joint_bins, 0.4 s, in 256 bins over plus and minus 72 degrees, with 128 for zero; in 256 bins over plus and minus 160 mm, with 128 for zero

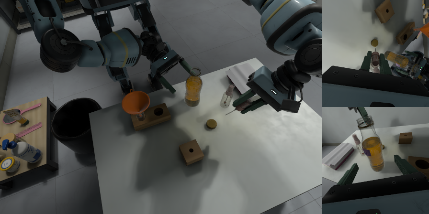R joints 97 2 -120 100 -21 -84 -72, 459 104 83, 85 37 -38, 41 -91 0, 104. L joints 103 20 -52 41 82 -94 -39, 660 202 128, -23 -45 -86, -73 -51 46, 23. Torso joints 162. Base. Camera 862 -95 565, -56 14 -82, 35 93 -8

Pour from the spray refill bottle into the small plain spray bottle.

128 123 129 107 129 144 133 176 128 128 128 128 128 128 128 30 128 128 128 128
